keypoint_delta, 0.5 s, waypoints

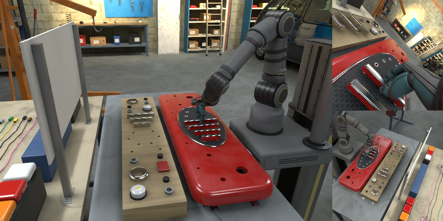R 138 437 882, -1 100 1, -17 -1 99, 9, tips 12 28 104, 17 50 105, 3 51 105. Base. Camera 1374, 0 41 91, 100 0 0

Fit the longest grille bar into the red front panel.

R501511500498500510501500491t503529486i499481491m501490495 B500500500
